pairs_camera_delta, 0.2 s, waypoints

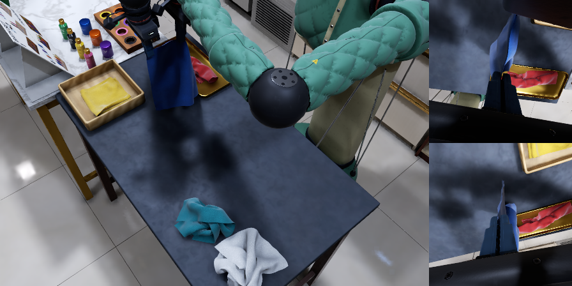R -194 -271 1171, 6 55 83, -55 -68 49, 2. L -103 -322 1206, -6 61 79, -55 -68 49, 3. Base. Camera 1104, 0 -58 -81

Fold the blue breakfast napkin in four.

R: position x=+20 y=+32 z=+6 rotation rx=+0.0 ry=-0.3 rz=-0.3 grip=+2 | L: position x=+17 y=+30 z=+8 rotation rx=+0.0 ry=-0.3 rz=-0.4 grip=+1 | base forward=+0 left=+0 turn_left=+0.0
